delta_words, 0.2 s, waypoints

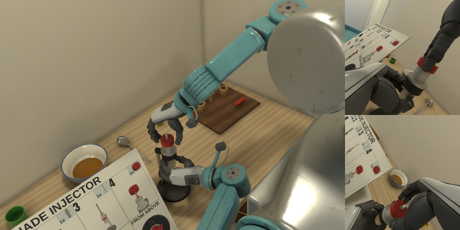R -75 622 627, 0 100 -1, -94 0 35, 46, tips 15 16 124, 24 77 125, 6 77 126. L -74 714 621, -42 33 85, 90 1 44, 25, tips 16 -26 125, 24 -65 126, 7 -65 125. Base. Camera 857, -6 65 76, 100 10 0

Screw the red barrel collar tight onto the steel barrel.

R left 1 away 1 tipnear 1 ccw 22 close 1t500500500i500500500m500500500 L right 0 close 14t502485496i499510497m500507498 B500500500
